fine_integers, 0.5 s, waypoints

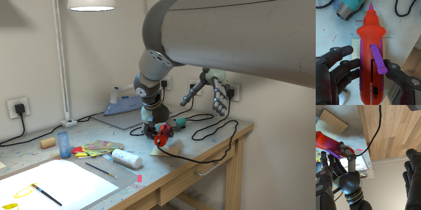R 634 -194 194, 1 63 -78, -100 6 4, 126, tips 0 -76 145, 23 74 147, 0 74 147, -23 74 147. L 747 -116 90, 25 -46 -85, -88 -48 0, 35, tips 0 33 146, 23 -35 147, 0 -20 144, -23 -18 143. Camera 165 460 420, 69 -67 -27, -70 -71 -4
63403,-19416,19356,-17599,19035,6684,12610,0,-7574,14520,2303,7365,14673,0,7365,14673,-2303,7365,14673,74656,-11598,8983,23963,-14152,6694,3536,0,3312,14589,2303,-3514,14654,0,-1994,14397,-2303,-1842,14325

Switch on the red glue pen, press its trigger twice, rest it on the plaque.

62175,-23718,20336,-17631,19054,6707,12610,0,-7561,14528,2303,7360,14675,0,7360,14675,-2303,7360,14675,76254,-12808,4840,23971,-14159,6673,2029,0,656,13727,2303,-3522,14647,0,-73,13675,-2303,-9,13537
